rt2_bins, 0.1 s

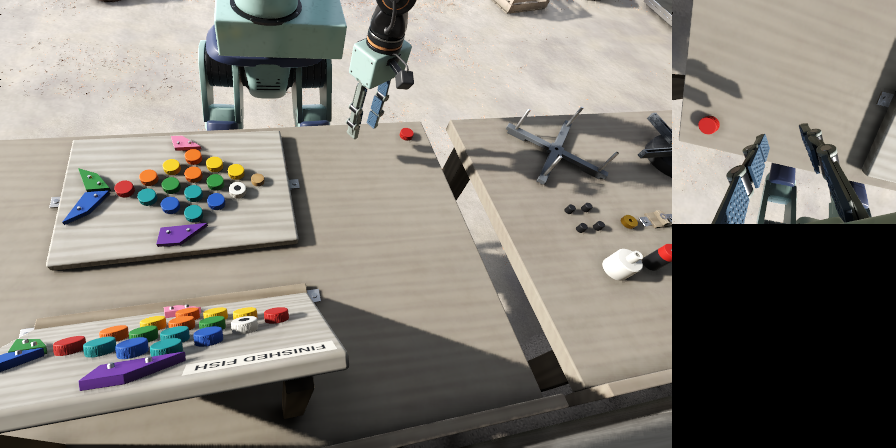R 259 194 80, 0 -1 -100, 55 -84 0, 48. Base. Camera 868 -23 639, -53 18 -83, 14 98 13

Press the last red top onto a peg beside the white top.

0 122 145 127 128 128 128 167 128 128 128
